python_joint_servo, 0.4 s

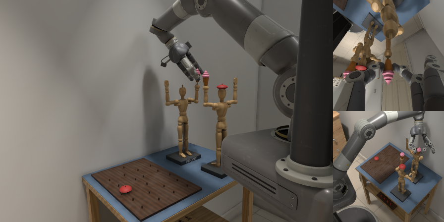R joints -13 42 -11 57 -67 123 -10, 667 -57 414, -25 -53 -81, 88 -47 4, 16, tips 0 -22 175, 30 105 172, 0 18 177, -30 95 176. Torso joints 791. Camera -278 472 454, 91 -36 -19, -37 -93 -3
arm.servo_j([-0.231, 0.737, -0.193, 0.994, -1.166, 2.151, -0.182])
arm.gripper.move(0.016)
arm.move_thumb(0.000, -0.022, 0.175)
arm.move_index(0.030, 0.105, 0.172)
arm.move_middle(0.000, 0.018, 0.177)
arm.move_ring(-0.030, 0.095, 0.176)
torso.move(0.791)

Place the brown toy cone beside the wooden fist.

arm.servo_j([-0.217, 0.736, -0.168, 1.014, -1.155, 2.124, -0.153])
arm.gripper.move(0.002)
arm.move_thumb(0.000, -0.012, 0.171)
arm.move_index(0.030, 0.108, 0.170)
arm.move_middle(0.000, 0.001, 0.171)
